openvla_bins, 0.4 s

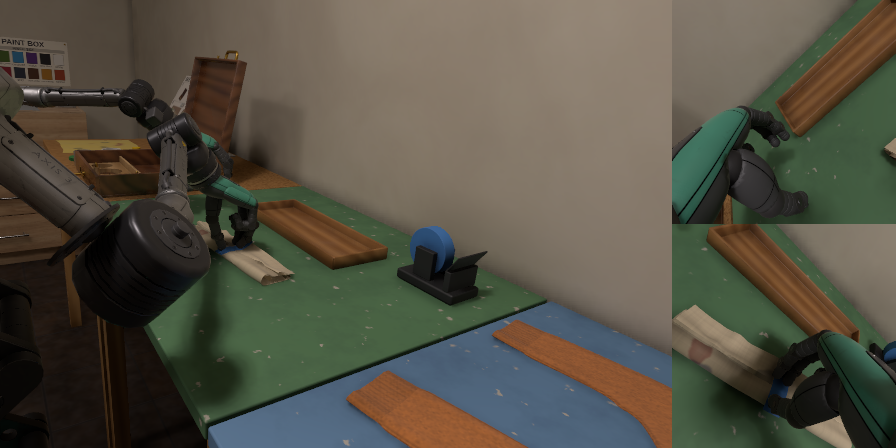R -193 32 860, -8 95 30, 75 -14 64, 17, tips 15 31 124, 24 63 125, 6 63 125, -10 40 66, -21 39 60. L -286 -94 1051, 8 92 39, -90 23 -36, 64, tips 15 -7 125, 23 -86 125, 6 -86 125, -10 -40 66, -21 -39 60. Base. Camera 1120, 8 -95 -31

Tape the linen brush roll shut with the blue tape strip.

132 122 129 128 128 128 83 128 125 127 127 129 128 127 132 128 128 128 128 128 128 128 128 128 128 128 128 128 168 128 128 128 128 128 128 128 128 128 128 128 128 128 128 128 128 128 128
